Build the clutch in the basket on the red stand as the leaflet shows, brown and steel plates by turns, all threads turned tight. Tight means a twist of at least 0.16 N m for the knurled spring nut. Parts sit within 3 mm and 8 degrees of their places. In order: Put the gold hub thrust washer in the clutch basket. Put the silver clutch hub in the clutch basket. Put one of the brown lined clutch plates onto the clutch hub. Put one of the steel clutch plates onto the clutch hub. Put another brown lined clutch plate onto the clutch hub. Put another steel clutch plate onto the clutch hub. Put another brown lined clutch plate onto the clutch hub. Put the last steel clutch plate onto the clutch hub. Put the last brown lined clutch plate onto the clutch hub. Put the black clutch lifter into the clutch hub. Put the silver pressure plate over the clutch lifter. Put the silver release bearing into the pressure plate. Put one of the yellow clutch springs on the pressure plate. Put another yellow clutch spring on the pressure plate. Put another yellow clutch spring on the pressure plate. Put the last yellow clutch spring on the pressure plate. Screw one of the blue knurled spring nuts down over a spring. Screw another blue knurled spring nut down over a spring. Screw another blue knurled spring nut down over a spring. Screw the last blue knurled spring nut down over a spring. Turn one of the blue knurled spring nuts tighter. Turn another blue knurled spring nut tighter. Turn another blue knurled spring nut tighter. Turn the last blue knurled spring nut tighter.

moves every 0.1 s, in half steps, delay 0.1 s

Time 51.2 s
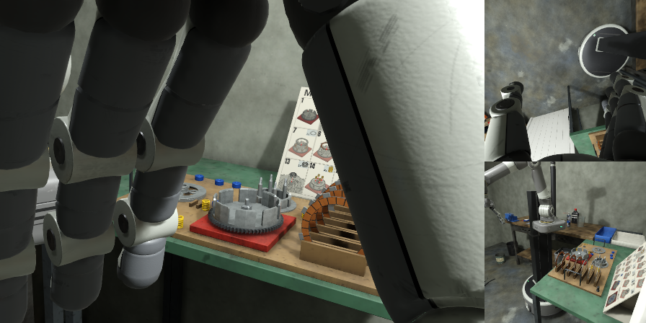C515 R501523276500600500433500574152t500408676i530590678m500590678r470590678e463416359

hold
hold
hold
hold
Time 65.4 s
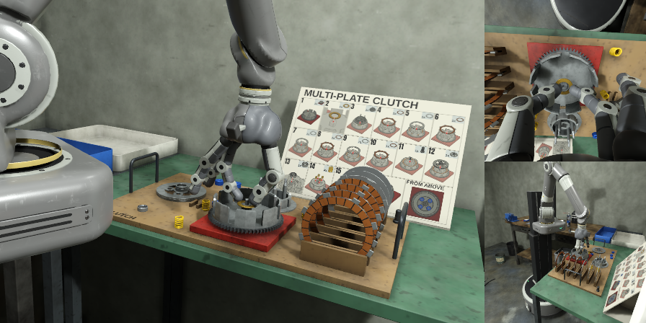C515 R509568454500600500409500542013t500481676i530600674m500518678r470601674e477425398

R498502500
hold
hold
Rt500504498
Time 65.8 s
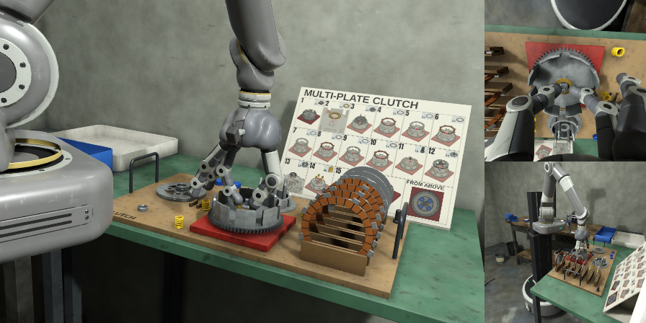C515 R509569454500600500409500542013t500481676i530600674m500517678r470601674e478425398

R500498500t500495500i500506497m500503500r500506497
Rt500479501i500517489m500520501r500515490
R500498500t500471501i500522485m500532501r500520486
R500488500t500471500i500518487m500530500r500519486
R500472502500502500500
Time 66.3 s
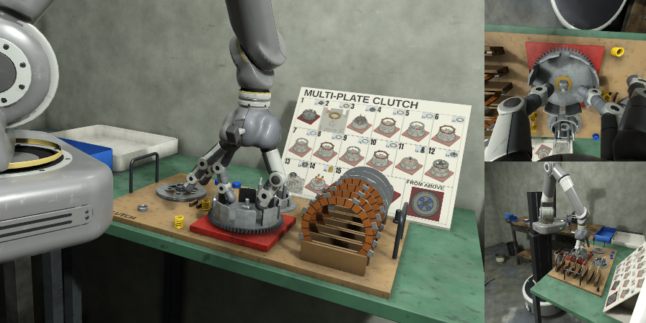C515 R509569454500600500409500542053t500462677i530617663m500538679r470616664e477425398

R506448511500510500500i500505496
R512428524500520500500
R520428549500538500500
R530442572500556500500
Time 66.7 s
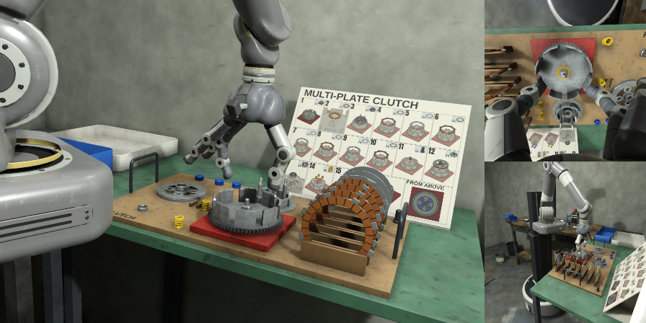C515 R511556458500600500415500552079t500448676i530625657m500550678r470625657e472422395

R539464591498568500500
R542486599498576500500
R542498597500576500500
R538500589502570500500
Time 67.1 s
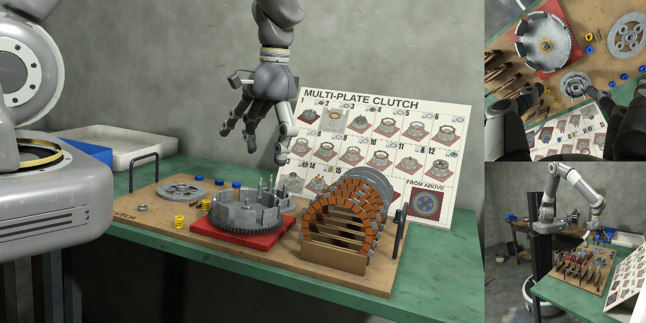C515 R520549480500600499460501592080t500448676i530625657m500551678r470625657e477429408

R529500568502554498500
R520502548502536498500
R510508525502518500500
R503518508502506500500
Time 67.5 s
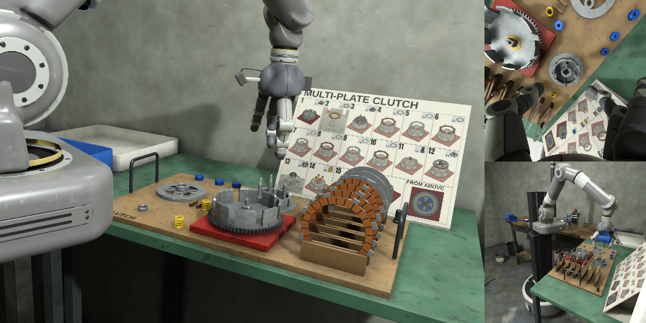C515 R524549491500600500489500599080t500448676i530625657m500551678r470625657e480434416

R502538500
R500554500
R500550500
R500534498
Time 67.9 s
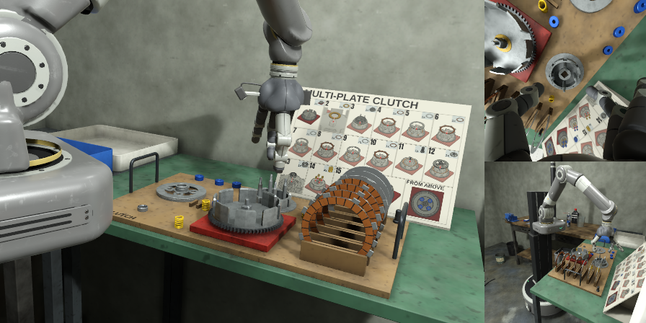C515 R525560492500600500490500600080t500448676i530625657m500551678r470625657e483438420

R500516498
hold
hold
hold
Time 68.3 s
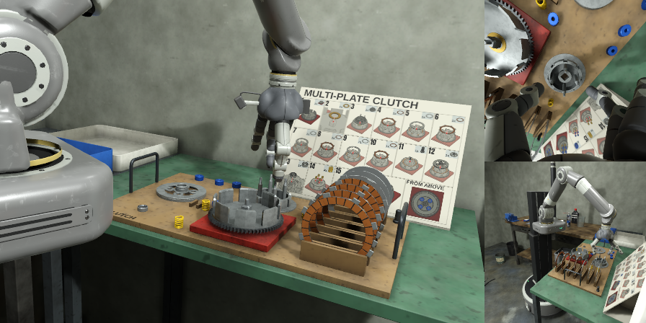C515 R525562491500600500490500599080t500448676i530625657m500551678r470625657e483438420

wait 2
R500512500
R502526500
R502542500498500500500
R500548500
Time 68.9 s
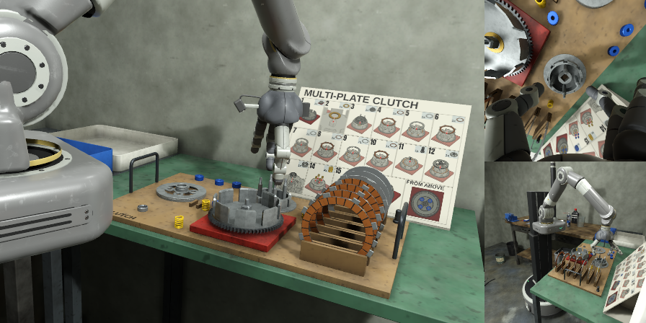C515 R525564491500600500490500600080t500448676i530625657m500551678r470625657e484440421

R500538500
R500522500
R500510500
hold
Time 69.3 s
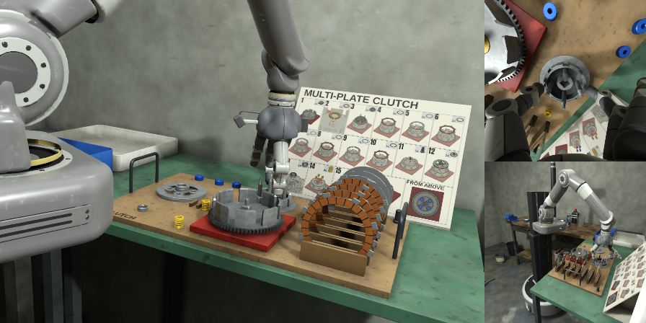C515 R525573492500600499490501599080t500448676i530625657m500551678r470625657e487443424

hold
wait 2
Rt500504500m500496500
Rt500505500m500490500
Rm500495500
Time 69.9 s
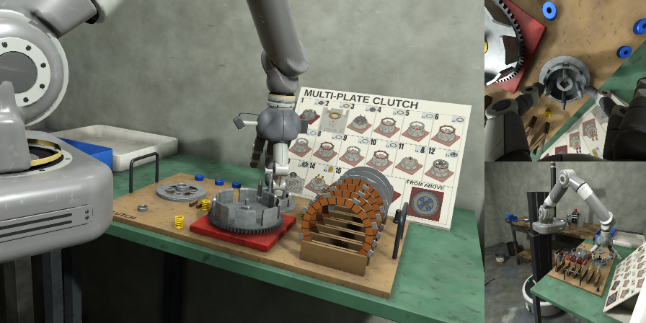C515 R525573492500600499490500599077t500449676i530625657m500549678r470625657e487444424

Rt500505500m500495500
Rt500505500m500496500
Rt500505500
Rt500502500i500499501r500499500
Rt500507499i500495504m500489498r500497503
Rt500512498i500493506m500480496r500493506
